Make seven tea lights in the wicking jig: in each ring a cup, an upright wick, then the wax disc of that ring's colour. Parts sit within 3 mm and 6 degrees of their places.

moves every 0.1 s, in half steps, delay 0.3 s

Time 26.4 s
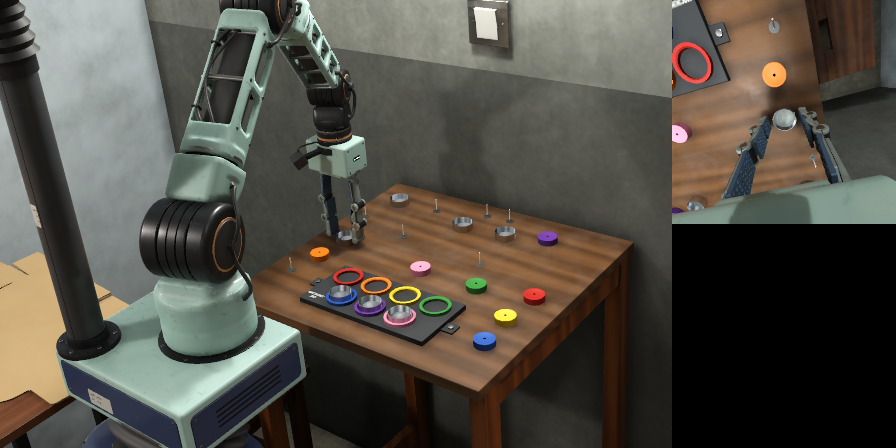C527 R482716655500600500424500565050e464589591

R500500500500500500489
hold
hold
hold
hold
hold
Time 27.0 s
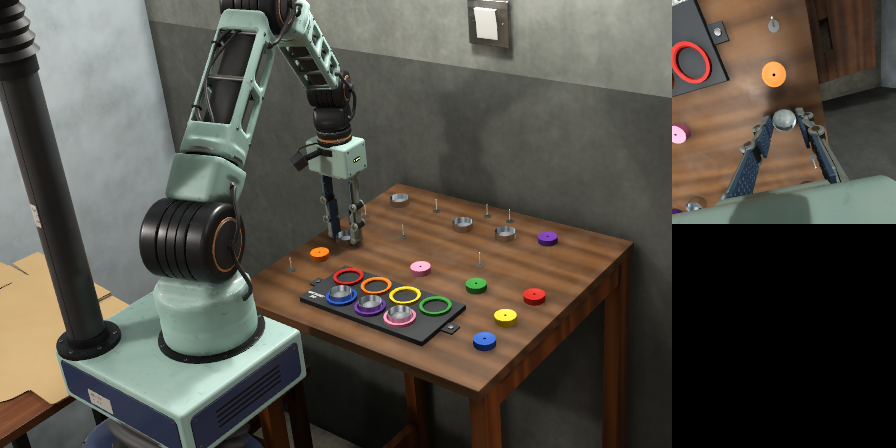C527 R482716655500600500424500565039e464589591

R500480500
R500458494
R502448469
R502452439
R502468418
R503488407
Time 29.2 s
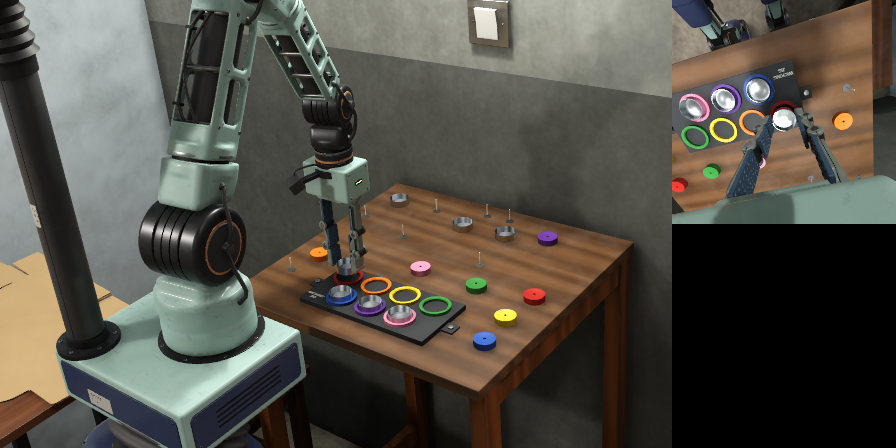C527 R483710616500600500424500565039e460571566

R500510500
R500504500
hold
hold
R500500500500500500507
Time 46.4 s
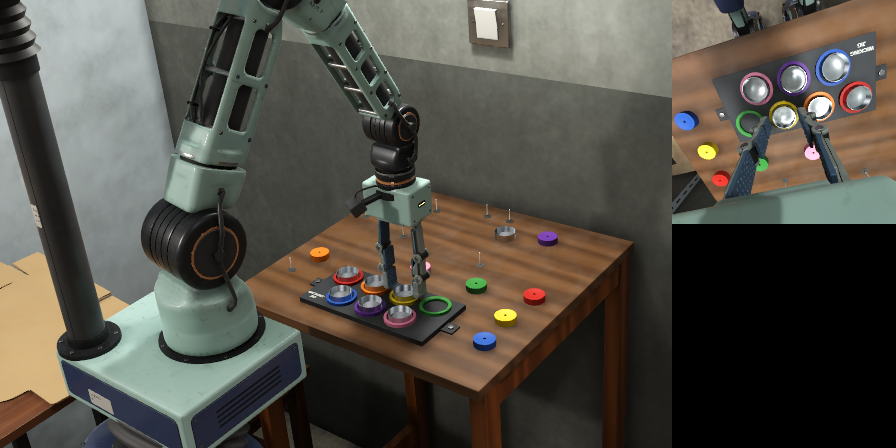C527 R508709597500600500424500565050e470570557

R574498571500512500500
R574500574500512500500
R577502574500512500500
R575502572501512499500
R572500572501510499500
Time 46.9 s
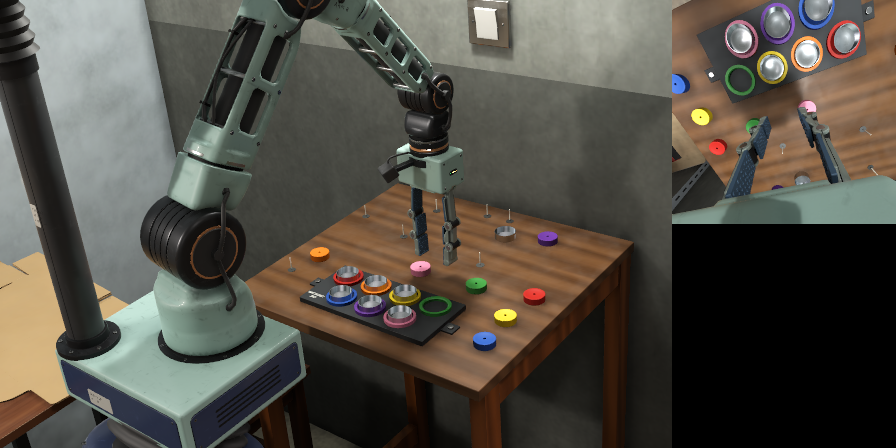C527 R526706614499600500431500572050e480579566

R574500574501510499500
R575502572500512497500
R569504565502510496500
R558506556503508497500
R543510542
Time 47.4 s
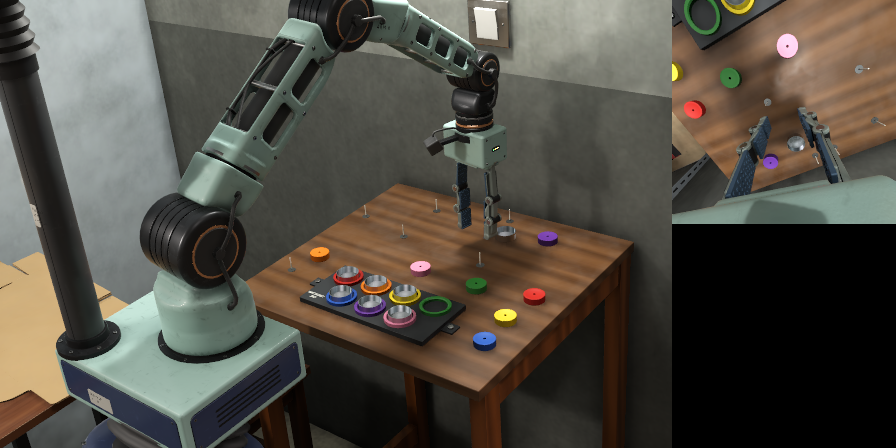C527 R545706632499600499438500579050e490593576

R525514526501504499500
R511508512
hold
hold
hold
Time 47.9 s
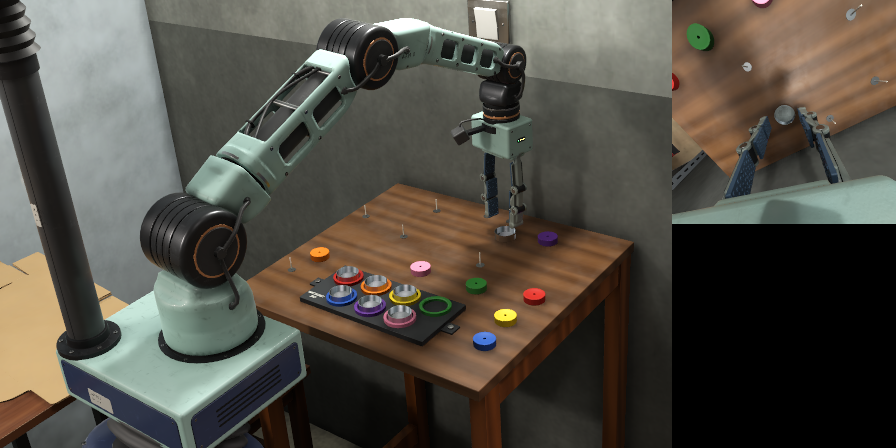C527 R556709643499600500443500582050e497610585

hold
R500516500
R500532500
R500536500
R500526500
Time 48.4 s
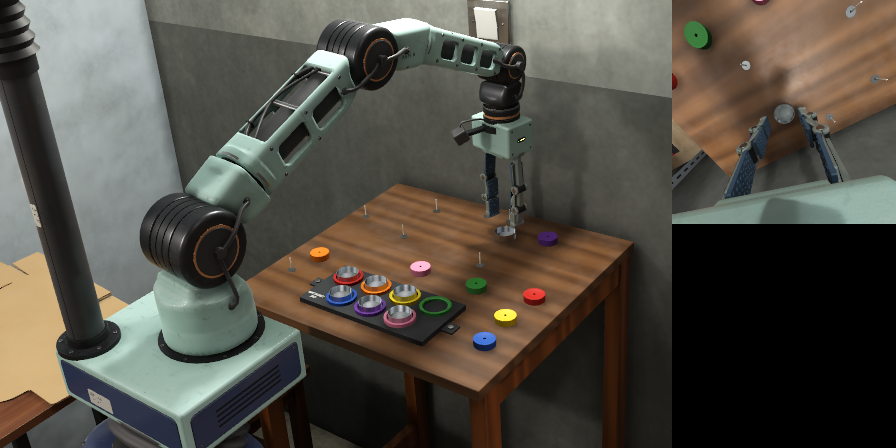C527 R556710643500600500443500582050e497611585

R500514500
hold
R500500500
hold
R500500500500500500489
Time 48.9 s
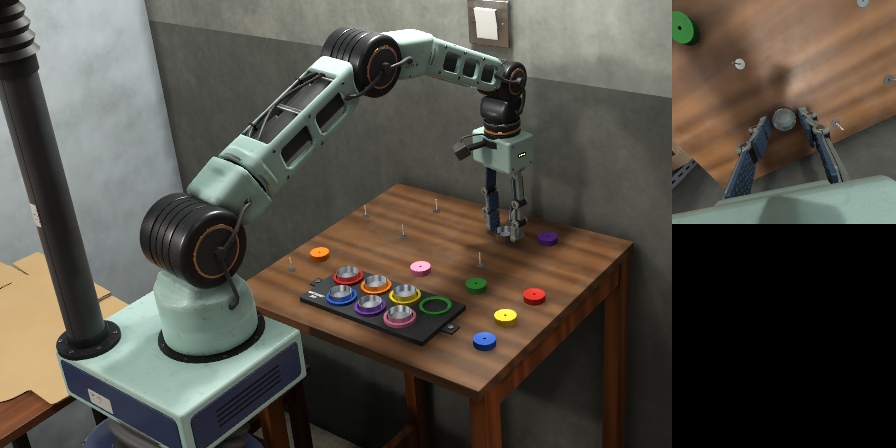C527 R556716643500600500443500582050e498614586

hold
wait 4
R500500500500500500503
hold
hold
hold
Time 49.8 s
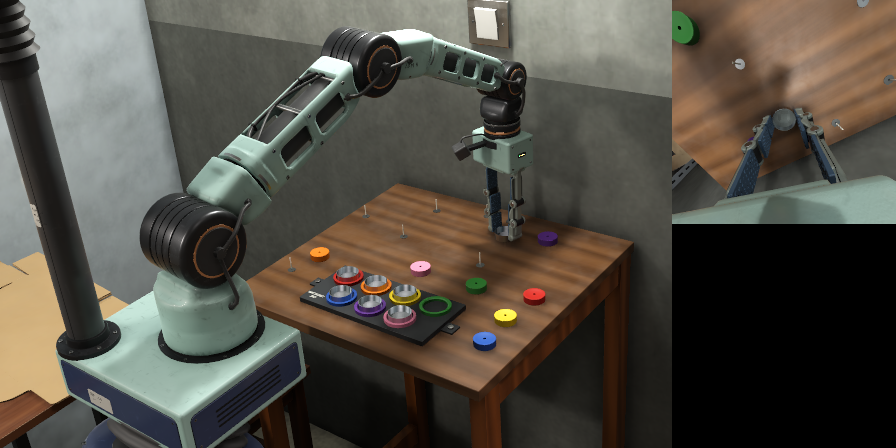C527 R556716643500600500443500582039e498614586

hold
hold
R500500500500500500496
hold
hold
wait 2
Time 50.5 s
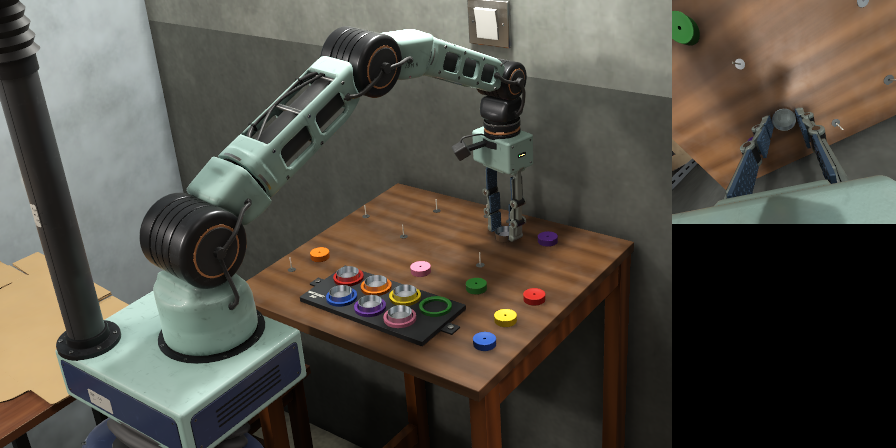C527 R556716643500600500443500582041e498614586

hold
R500476500
R496454493
R479446468500496500500
R461454438500492500500
R449470419500488500500
R443488412500488500500
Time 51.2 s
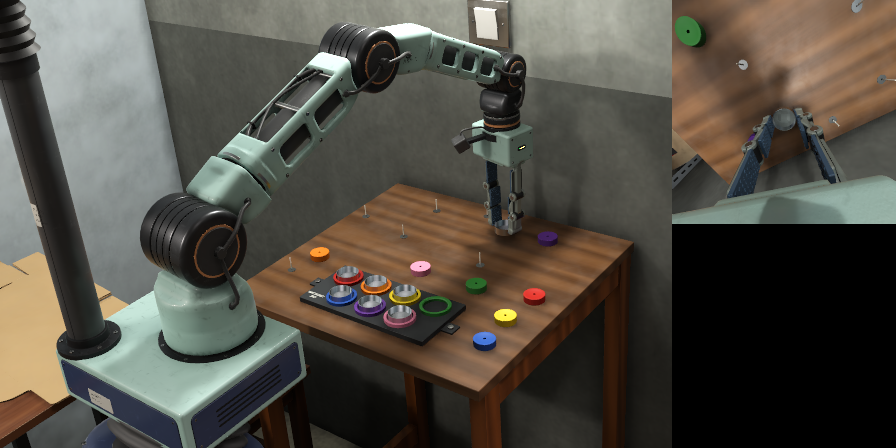C527 R555709642500600500443500582039e496606583

R440500409499488501500
R442500407499488501500
R442500407499488501500
R441500410499490501500
R441502410497490503500
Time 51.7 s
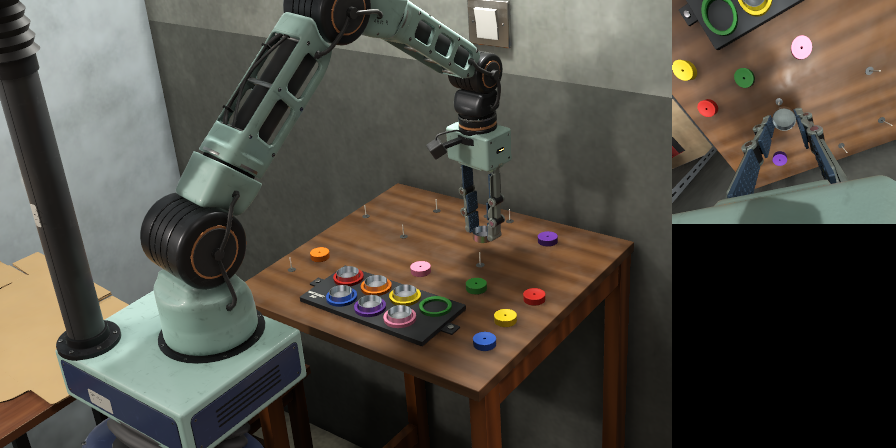C527 R541704620501600501434500576039e486584568

R443502412497488503500
R447506416499488501500
R453510429499490501500
R467516451
R483518472499498501500
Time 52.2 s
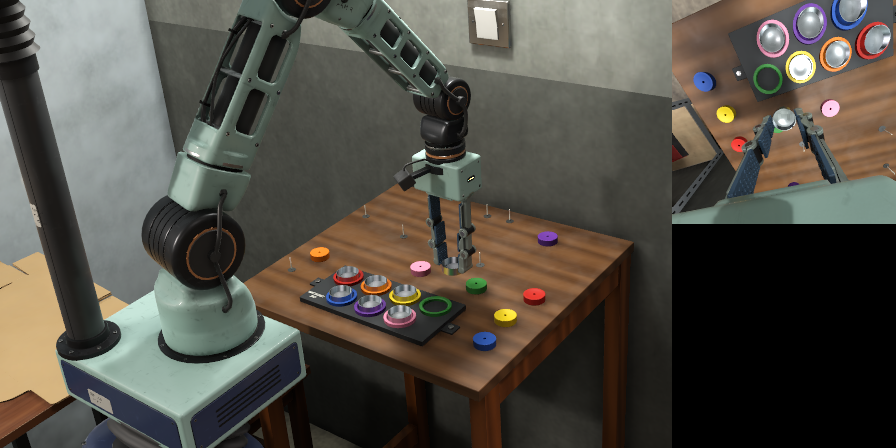C527 R525705595501600501427500568039e476572555

R494512490
hold
hold
hold
hold
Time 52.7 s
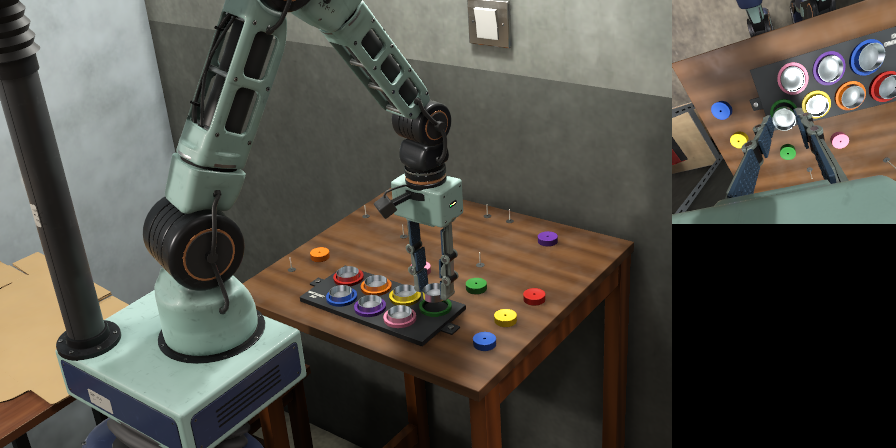C527 R519708586501600500424500565039e474570552

R501510501
R503518500
R501520499
R500518500
R499514501
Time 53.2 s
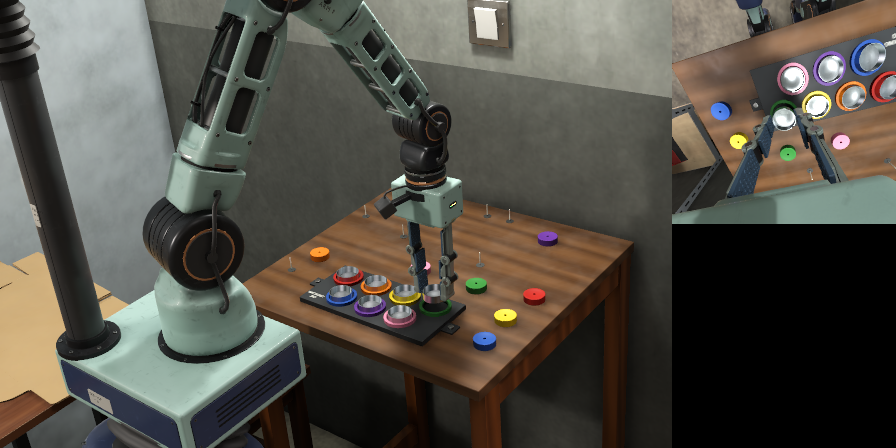C527 R519710586500600500424500565039e476571553

R500510500
hold
hold
hold
R500500500500500500507
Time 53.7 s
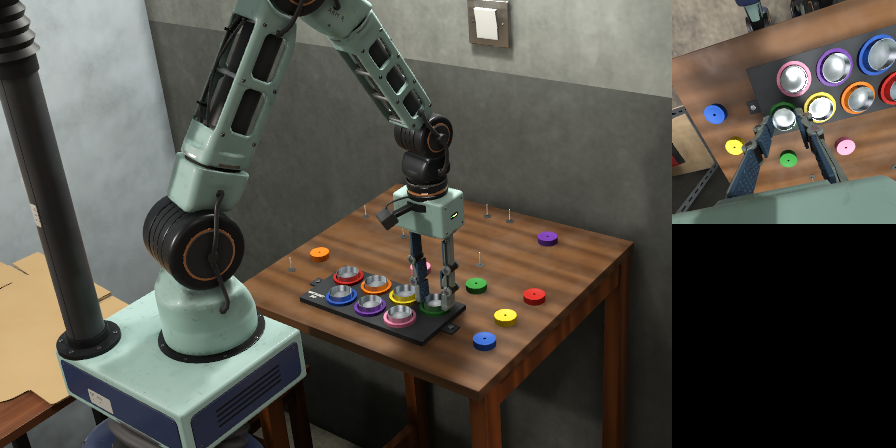C527 R519714586500600500424500565039e478573554

hold
hold
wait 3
R500480503500500500468
R505464509
R525466537
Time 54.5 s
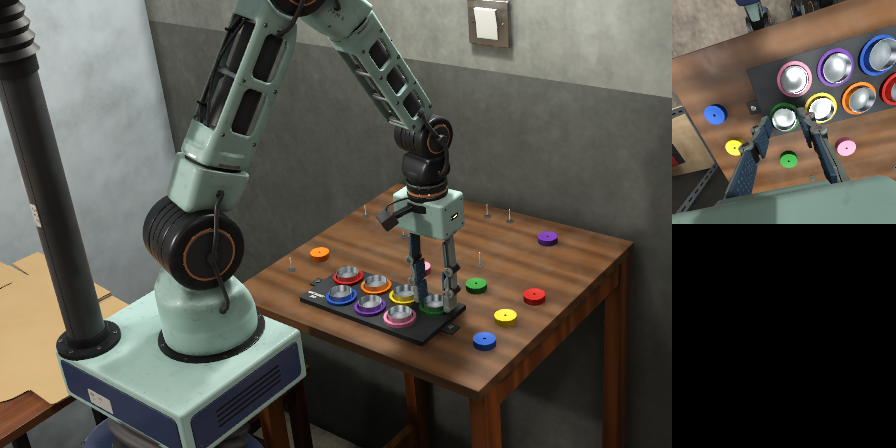C527 R519714586500600500424500565046e478573554

R543482566
R552494579
R555498582
R555500582
R552502579
